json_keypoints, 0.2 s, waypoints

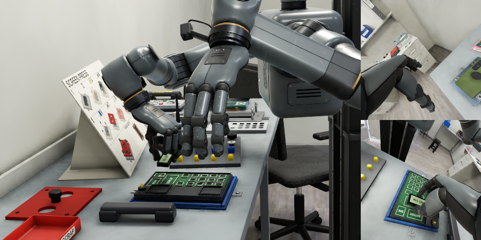R 386 135 82, 6 -12 -99, -90 41 -10, 12, tips 17 27 124, 25 67 125, 6 44 69, -13 41 62. L 283 598 248, -1 2 -100, -39 -92 -1, 96, tips 17 13 122, 29 -106 123, 6 -107 125, -18 -107 121. Base. Camera 298 1381 460, 4 -97 -23, -100 -2 -6
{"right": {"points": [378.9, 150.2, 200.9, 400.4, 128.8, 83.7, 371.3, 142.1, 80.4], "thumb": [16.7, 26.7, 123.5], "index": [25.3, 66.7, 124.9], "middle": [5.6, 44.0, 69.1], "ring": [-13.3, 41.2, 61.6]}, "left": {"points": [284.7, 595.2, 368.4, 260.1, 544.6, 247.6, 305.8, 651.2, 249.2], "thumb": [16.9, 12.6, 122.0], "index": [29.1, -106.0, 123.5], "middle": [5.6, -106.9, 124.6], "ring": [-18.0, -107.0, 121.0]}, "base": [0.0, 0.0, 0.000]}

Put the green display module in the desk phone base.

{"right": {"points": [378.9, 150.7, 192.0, 394.9, 132.7, 74.0, 376.8, 141.1, 72.0], "thumb": [17.7, 31.1, 122.8], "index": [25.4, 62.3, 123.9], "middle": [5.6, 44.0, 69.6], "ring": [-13.2, 41.2, 61.5]}, "left": {"points": [284.7, 594.6, 368.4, 260.1, 543.9, 247.6, 305.7, 650.6, 249.3], "thumb": [16.8, 12.6, 122.0]}}
